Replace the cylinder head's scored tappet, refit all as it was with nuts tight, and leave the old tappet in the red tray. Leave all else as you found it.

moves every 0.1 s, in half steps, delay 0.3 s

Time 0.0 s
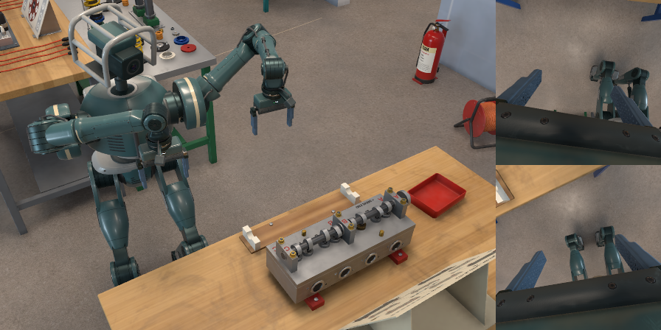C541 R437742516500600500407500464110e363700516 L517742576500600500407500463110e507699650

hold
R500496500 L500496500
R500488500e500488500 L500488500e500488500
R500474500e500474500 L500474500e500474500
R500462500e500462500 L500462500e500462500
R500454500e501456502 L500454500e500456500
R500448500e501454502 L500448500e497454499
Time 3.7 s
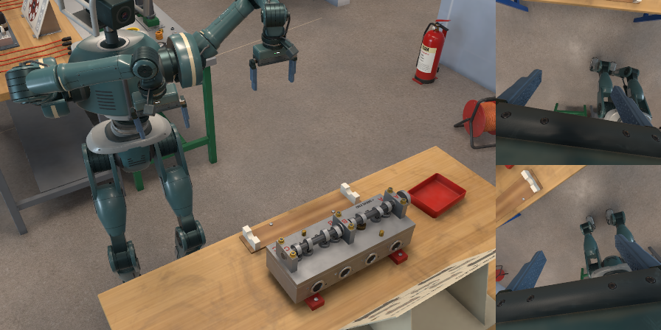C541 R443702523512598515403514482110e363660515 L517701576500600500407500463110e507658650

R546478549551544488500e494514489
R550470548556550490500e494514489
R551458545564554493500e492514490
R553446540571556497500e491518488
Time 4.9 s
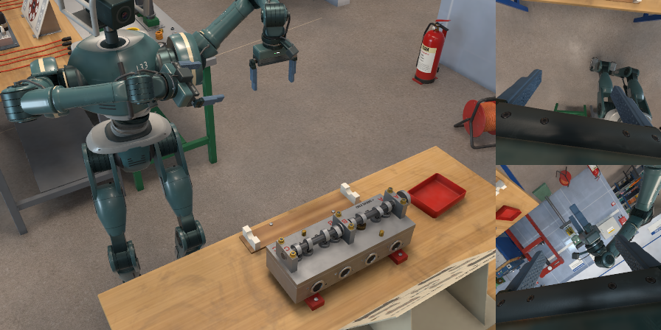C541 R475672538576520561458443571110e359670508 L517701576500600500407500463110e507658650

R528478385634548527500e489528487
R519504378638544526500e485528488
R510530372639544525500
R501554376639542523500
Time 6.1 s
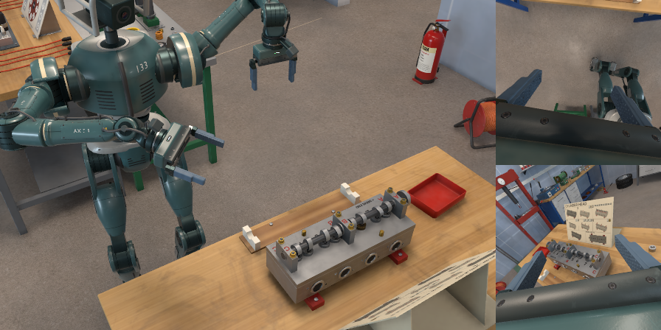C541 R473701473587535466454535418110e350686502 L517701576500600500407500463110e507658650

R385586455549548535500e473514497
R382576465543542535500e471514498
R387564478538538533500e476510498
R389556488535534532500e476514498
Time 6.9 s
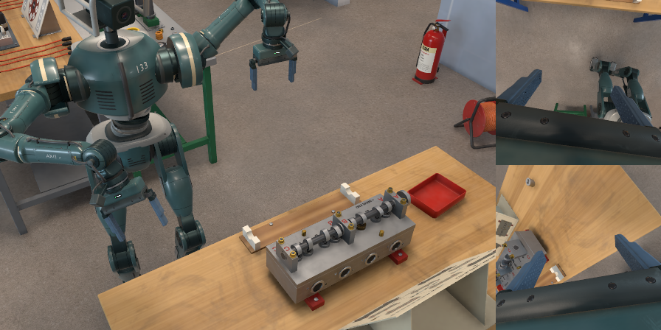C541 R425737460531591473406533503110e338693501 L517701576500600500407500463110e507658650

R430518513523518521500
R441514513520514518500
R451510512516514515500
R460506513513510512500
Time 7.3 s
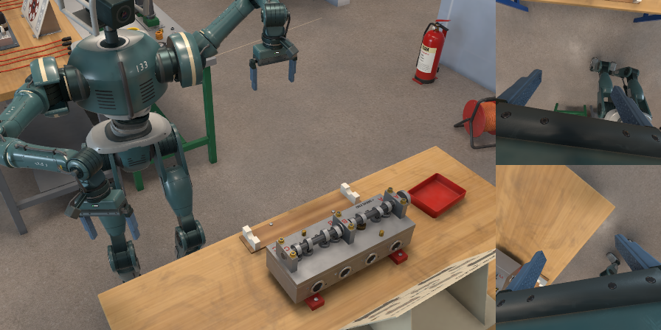C541 R408742463512599489404514524110e334695501 L517701576500600500407500463110e507657650

R469504509510508509500
R479502508507504508500
R489502504504502505500
hold
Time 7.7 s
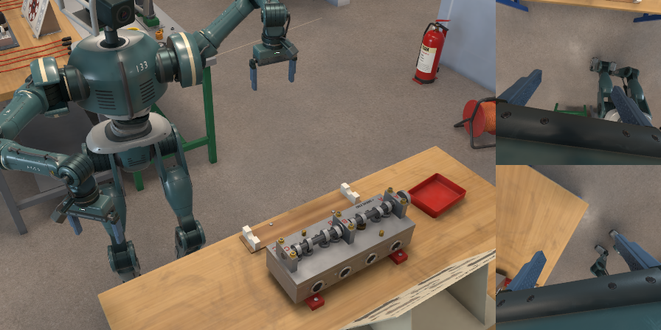C541 R399743465502600498406502533110e332696501 L517701576500600500407500463110e507657650

hold
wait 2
L504504500498502501500
L511508502497504503500
L517514505496508506500
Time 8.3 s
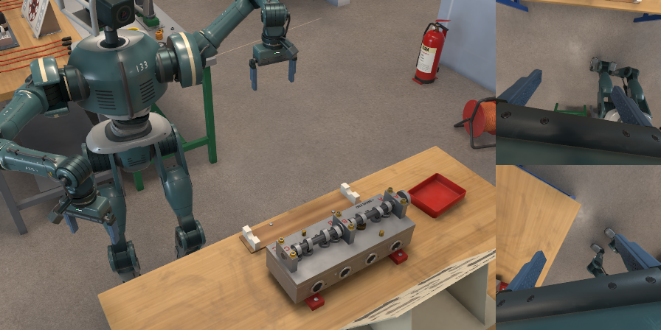C541 R397744466500600500406500534110e332696501 L517701576500600500407500463110e507657650

L523520504495510508500
L527528505491514510500
L529538502489518510500
L529546498487522511500
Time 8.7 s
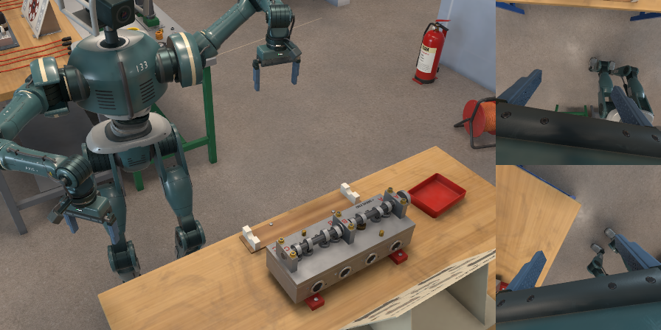C541 R398744466500600500406500534110e332696501 L520704577496600497405495468110e510663651

L527554492488528513500e530572500
L523564483486534514500e534584489
L517570472486538514500e535586479
L507576461485544512500e534586466
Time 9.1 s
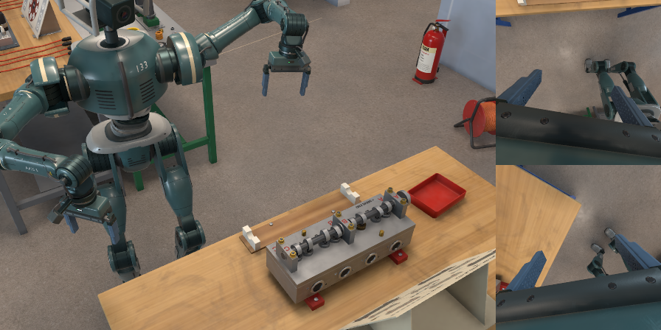C541 R397744466500600500406500534110e332696501 L526714576485598490402484486110e516677653

L496580448486550509500e533588451
L485576435486554507500e528582438
L471576423485560506500e525578424
L461568412484562504500e519568412
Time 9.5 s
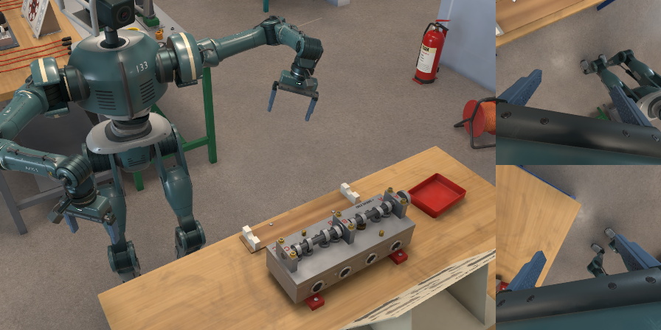C541 R398744466500600500406500534110e332696501 L528730568472595486405475520110e523695646

L450554401483560500500e513548403
L442542396484556497500e506536391
L435530394486554497500e499522387
L431522395489552493500e492506386
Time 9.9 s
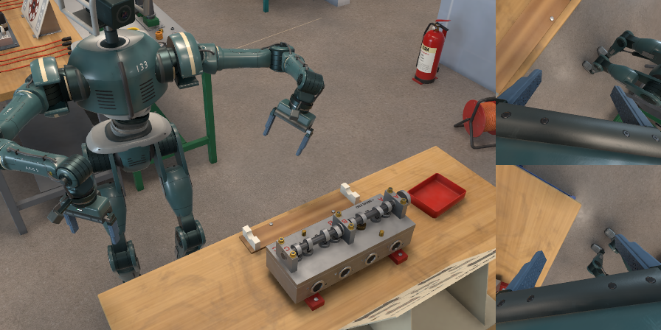C541 R398744466500600500406500534110e332696501 L519745549463592491426477563110e527710627

L430512398489552487500e485490386
L433504405489550483500e479482397
L439496416491546482500e473472405
L445492427492544479500e470464413
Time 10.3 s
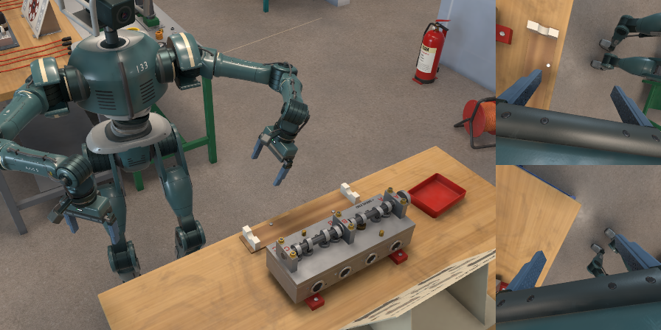C541 R398744466500600500406500534110e332696501 L504750527465594498457486589110e525712602

L452488435492540477500e470456424
L459484443494536477500e467458435
Re500498500 L467482452494530477500e469462445
L475482460494526479500e471464455
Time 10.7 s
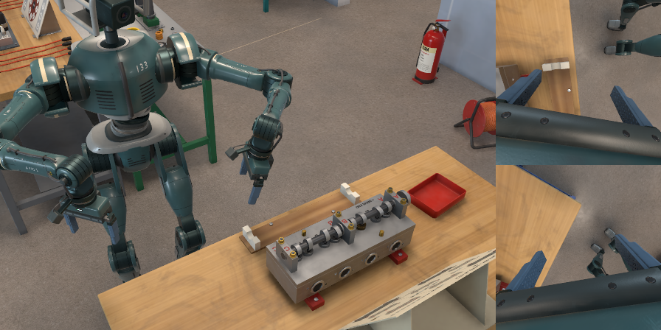C541 R398744466500600500406500534110e332696501 L493749512478598502484495599110e520707586

L481486471496520484500e476470469
L487486475498516488500e481478477
L492490484498510490500e486482484
Le492488490
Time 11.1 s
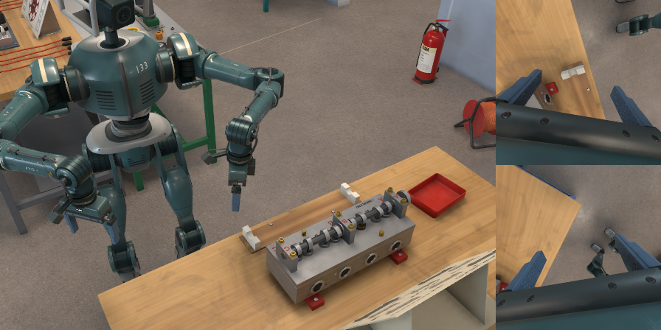C541 R398744466500600500406500534110e332696501 L486745501495600501507500600110e512697572

hold
hold
L500500500
hold
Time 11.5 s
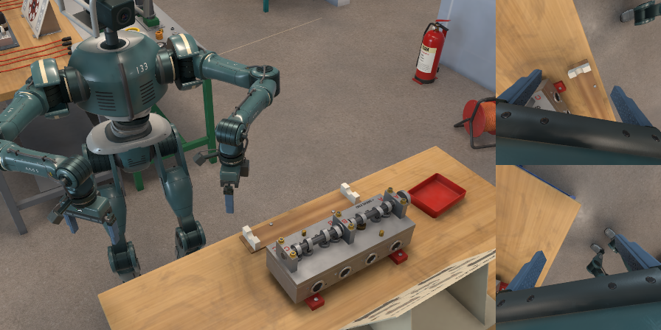C541 R398744466500600500406500534110e332696501 L485744499500600500512500599110e510695570

R500500500500514500460 L500500500500512500460
R500500500500550500460 L500500500500542500460
R500500500500582500460 L500500500500564500460
R500500500500594500460 L500500500500574500460
R500500500502594499460 L500500500498576501460
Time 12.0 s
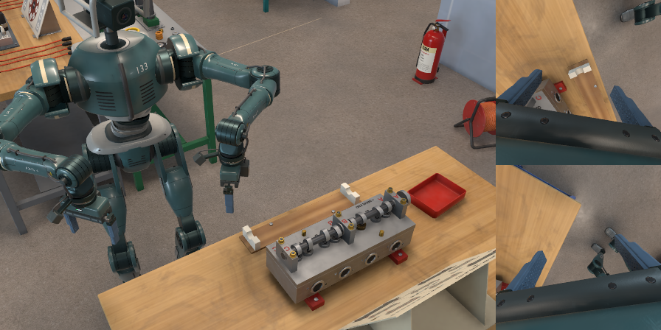C541 R398744466500600500409500542100e332696501 L485744499500600500519500598100e510695570

R500500500502594499460e500496500 L500500500498574501460e503498503
R500500500500594500460 L500500500500574500460
R498500501501594502466 L500500500499574498466
R500502500500580500500 L500502500500562500500
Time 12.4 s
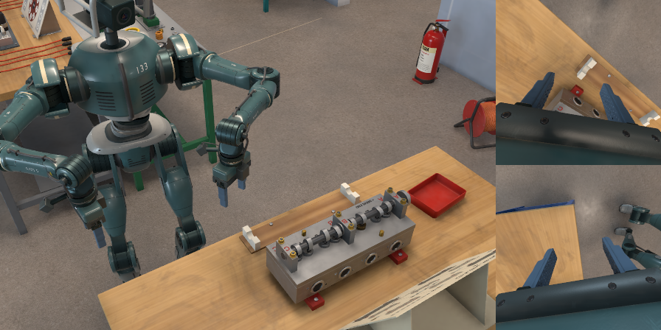C541 R398744466500600500457500590064e332697501 L485744499500600500568500573064e510696570

R502500499500544500500 L500500500500534500500
R500500500
hold
hold
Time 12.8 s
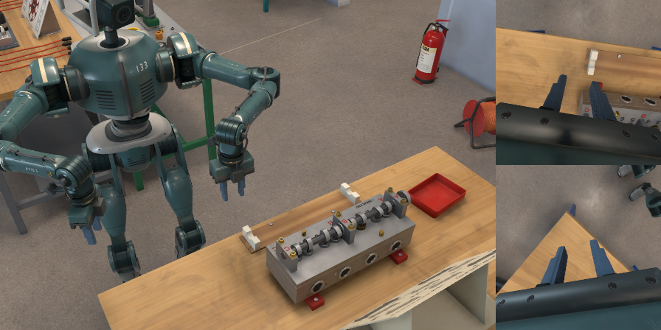C541 R398744466500600500517500598028e332697501 L485744499500600500594500533028e510696570

hold
B502503501
B504506501
B506510502
B507513503
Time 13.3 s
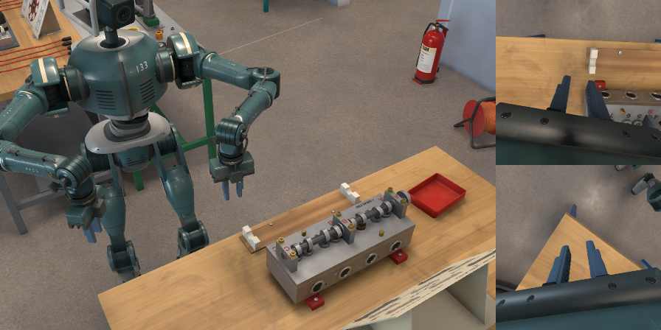C541 R398744466500600500519500598026e332697501 L485744499500600500595500532026e511696570

B510517504
B512519504
B514522505
B515525505
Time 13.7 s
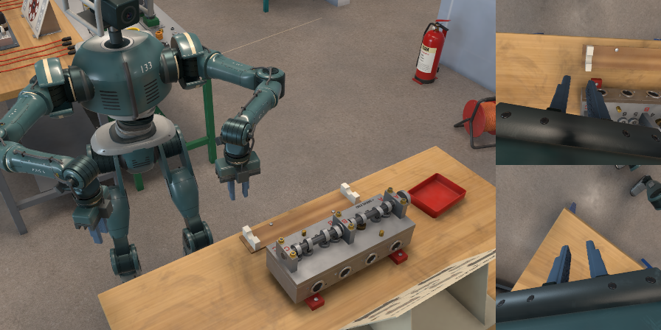C541 R404744465500600500518500598026e339697500 L491744499500600500594500533026e517696570

B517529506
B518531507
B519533507
B520534507
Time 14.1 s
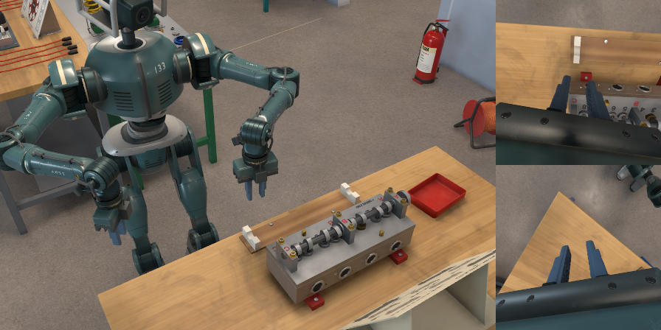C541 R418744463500600500517500599026e354697497 L505744498500600500594500534026e530696570

B521536508
B522538508
B523539508
B523539508
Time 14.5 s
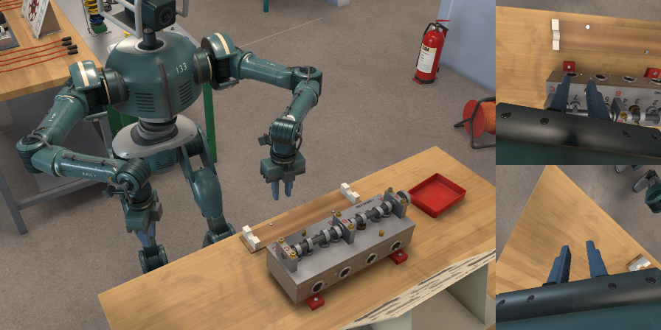C541 R437744461500600500515500599026e373697493 L524744498500600500593500536026e548696570

L500500500 B524539509
B524539509
B523539509
B522538508
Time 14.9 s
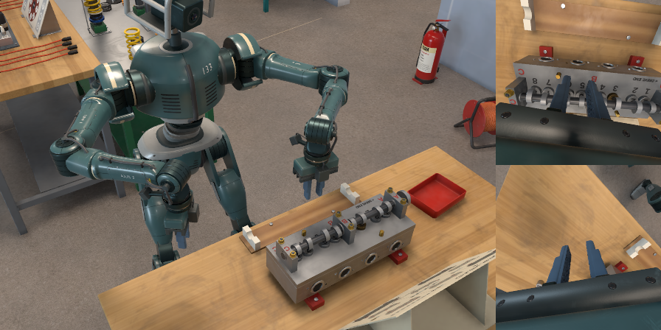C541 R460744459500600500512500599026e396697489 L546744498500600500592500539026e568696571

B522537508
B522536508
B520535507
B519533507
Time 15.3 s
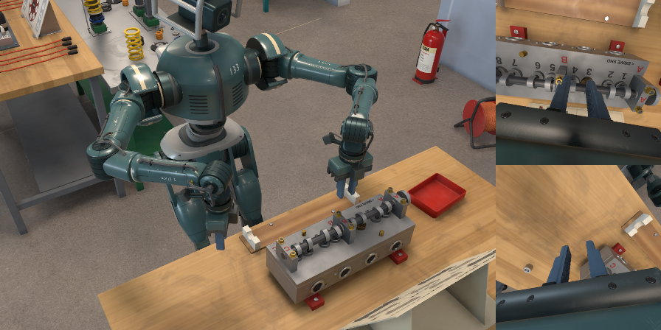C541 R484744457500600500510500600026e418697486 L568744499500600500591500541026e589696572

B518530507
B517528506
B515525505
B513522505
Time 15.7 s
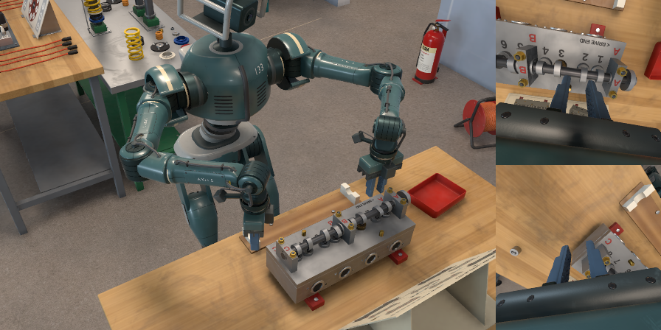C541 R504744457500600500507500600026e437697484 L587744501500600500590500543026e606696574

B511519504
B509516503
B508513503
B506509502
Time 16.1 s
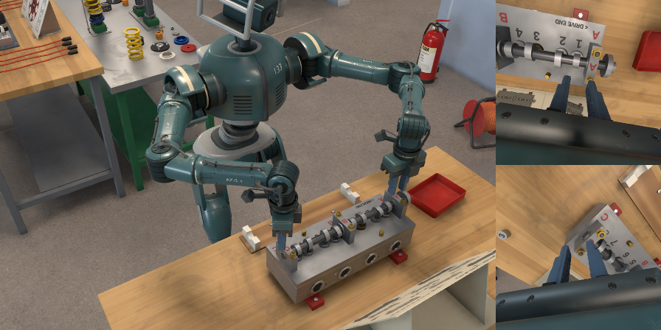C541 R519744456500600500506500600026e450697483 L601744502500600500590500544026e618696575

B504506501
hold
hold
hold
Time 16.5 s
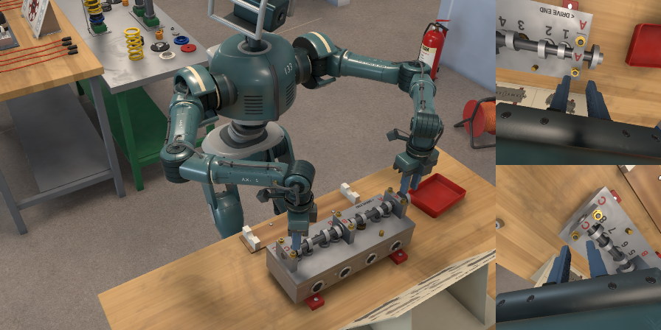C541 R526744456500600500505500600026e456697482 L608744502500600500589500545026e623696576

R493510498 L493510498
R488520496 L487520499500498500500
R486524497 L487524499
R490524497 L489522498
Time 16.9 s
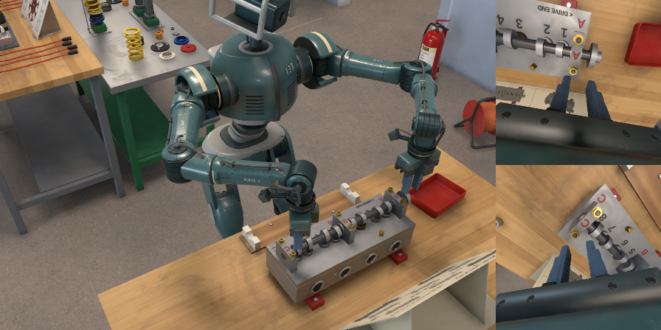C541 R526744456500600500505500600026e455697482 L608744502500600500589500545026e623696575

R495524498 L493524498
R497524499 L498526501
R500524500 L500526500
R500522500 L500522500
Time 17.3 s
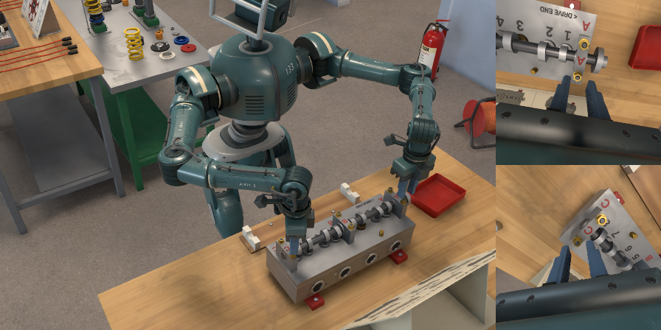C541 R523749456500600500505500600026e453700482 L605749502500600500589500546026e623699575

R500512500 L500512500
hold
hold
R500500500500500500474 L500500500500500500474
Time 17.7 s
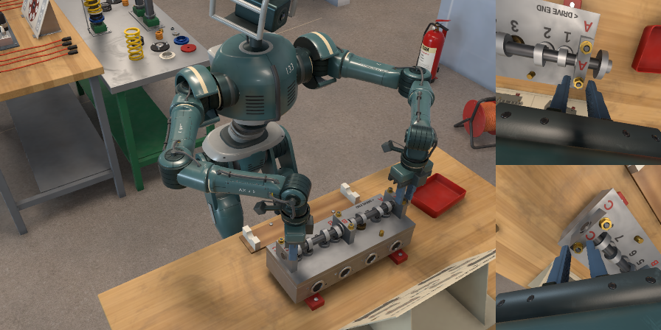C541 R523754456500600500505500600026e453702482 L605754502500600500589500546026e623701575

hold
hold
hold
hold
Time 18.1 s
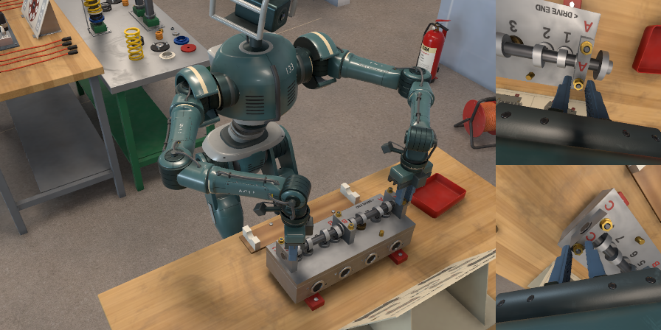C541 R523754456500600500505500600014e453702482 L605754502500600500589500546014e623701575

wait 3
R500500500500454500500 L499500498500454500500
R500500500500408500500e500496500 L499500498500410500500e502498499
R500500500500390500500 L500498500500394500500
R501500502500388500500 L500498500500390500500
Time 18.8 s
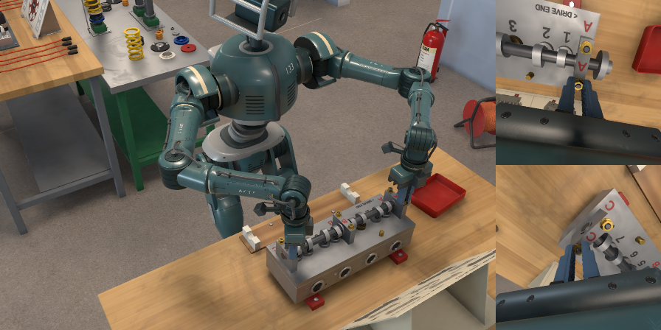C541 R523754455500600500491500600012e453702482 L605754502500600500582500557012e623701575

R501500502500388500500 L500498500500390500500e502500499
R501500502500388500500e497494499 L500498500500390500500
R499500503500388500500 L500498500500390500500
R499500503500388500500 L500498500500390500500
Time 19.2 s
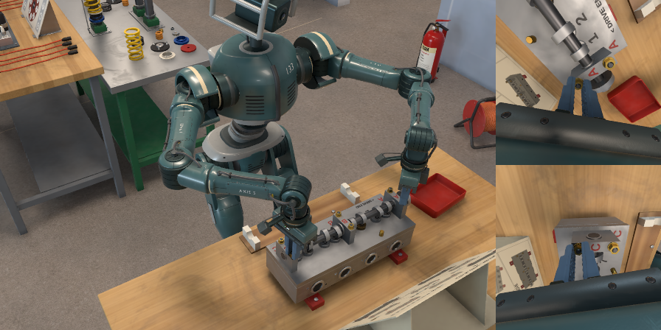C541 R523754455500600500421500561012e453702482 L605754502500600500516500599012e623701575

R499500503500390500500 L500498500502392499500e500498500
R499500503502388499500 L501498502502390499500
R497500503502388499500e497496499 L501498502500392500500
R497500503500390500500 L501498502500392500500
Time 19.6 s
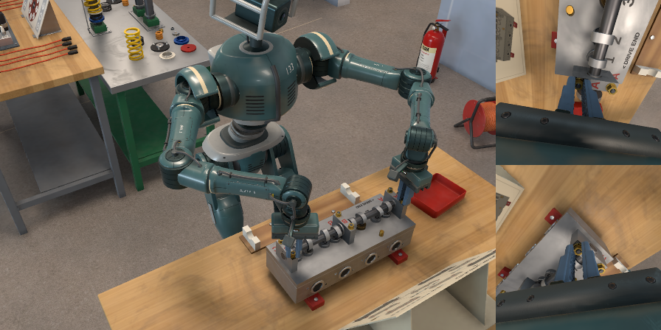C541 R523754455500600499401500483012e453701482 L605754502500600500439500579012e623701575

R497500503500390500500e497500499 L499498503501392502500e500496500
R496500501500390500500 L499498503501392502500
R496500501500390500500 L499498503502392499500
R496500501500388500500e497496499 L499498503502390499500
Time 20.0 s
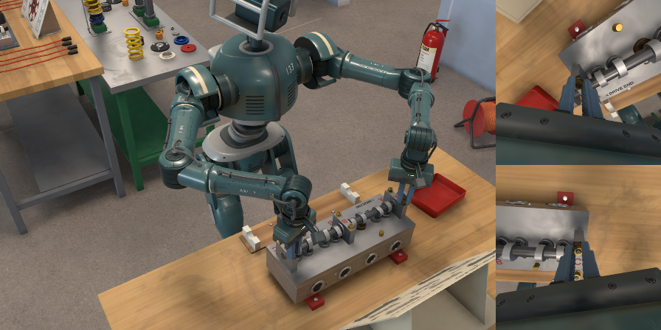C541 R524754455500600500447500415012e453701482 L605754501500600500400500509012e623701575

R496500501500388500500 L499498503501390502500
R496500500500390500500 L499498503501392502500e502496499
R496500500500390500500 L498498501500392500500
R496500500500388500500 L498498501502390499500
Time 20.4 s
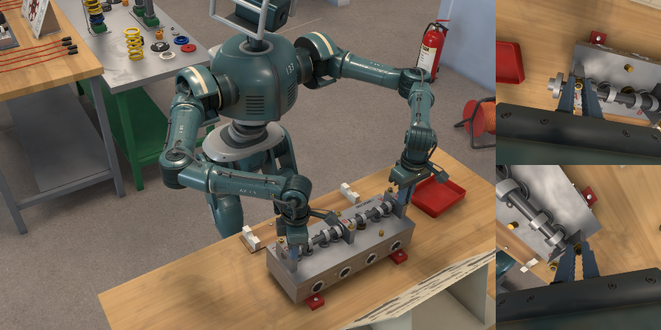C541 R524754456500600500526500404012e453701482 L605754502500600500425500434012e623701575

R496500500499388498500e497496499 L498498501503390501500
R497500499499390498500 L498498501500392500500
R497500499497388499500 L498498501500390500500
R497500499497388499500 L498498501500392500500e503496501
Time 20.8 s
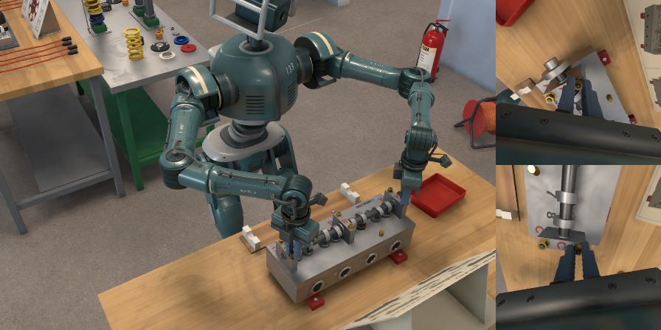C541 R523754456500600501589500454012e453701482 L605754502500600500496500400012e623701575

R497500499500388500500e499496498 L498498501500390500500
R497500499500398500510 L498498501500400500510
R499500498500436500500 L497498499500438500500
R500500500500476500500 L498500501500476500500
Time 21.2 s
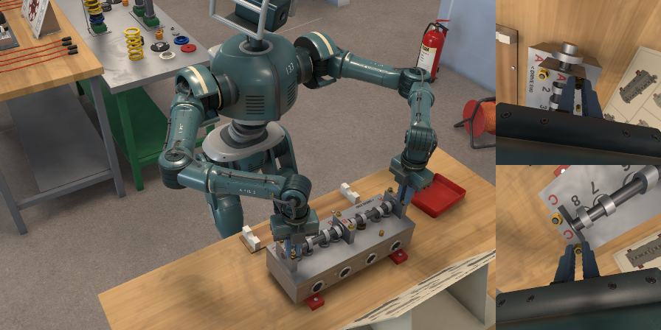C541 R523754456500600500593500536012e453701482 L605754502500600500570500429012e623701575

hold
hold
hold
hold
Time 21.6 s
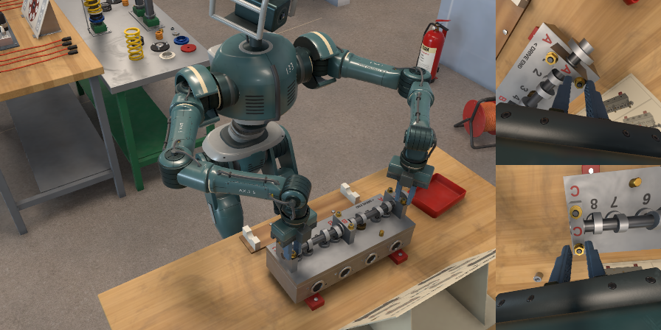C541 R523754456499600500579500561022e453701482 L605754502500600500587500452022e623701575

R500500500500544500500 L502500499500546500500
R500500500500590500500e499498498 L502500499500590500500
R500500500500606500500 L500500500500606500500
R500498500500606500500e499500498 L498500501500606500500e499496498
R500500500500608500500 L500500500500608500500
